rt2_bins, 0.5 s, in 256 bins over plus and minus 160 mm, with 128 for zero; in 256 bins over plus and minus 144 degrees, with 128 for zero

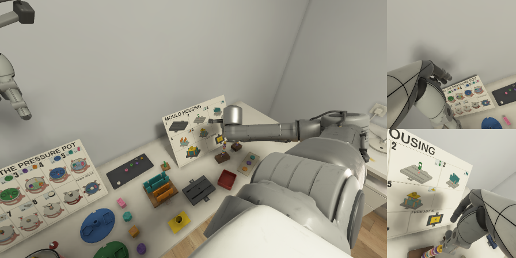R 397 -693 191, 3 -5 -100, 49 -87 6, 9, tips 17 32 122, 18 69 124, 7 47 80, -11 44 71. L 595 -82 604, 0 0 -100, -100 0 0, 104, tips 9 10 133, 25 -112 135, 6 -113 135, -11 -113 131. Base. Camera 107 -70 803, 47 -59 -66, -78 -62 0

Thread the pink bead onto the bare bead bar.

0 175 208 132 128 128 136 232 128 128 128 128 128 128 128 128 128 128 128 128 128 128 128 128 128 128 0 128 128 128 128 128 128 128 128 128 128 128 128 128 128 128
